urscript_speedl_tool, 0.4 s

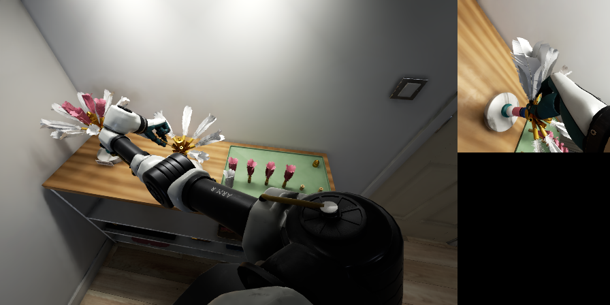R -266 536 577, 36 93 -3, 9 0 100, 0, tips 16 35 125, 17 57 125, 7 44 66, -10 42 59, -21 40 53. Base. Head -46 46. Camera 1552, 0 72 69, 100 0 0

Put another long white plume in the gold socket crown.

speedl(in_tool([-0.006, 0.001, 0.009, 0.00, 0.00, 0.00]), a=5)
rq_move(255)
set_thumb([0.000, 0.000, 0.000])
set_index([0.000, 0.000, 0.000])
set_middle([0.000, 0.000, 0.000])
set_ring([0.000, 0.000, 0.000])
set_little([0.000, 0.000, 0.000])
set_base([0.000, 0.000, 0.000])
set_head([0.00, 0.00])
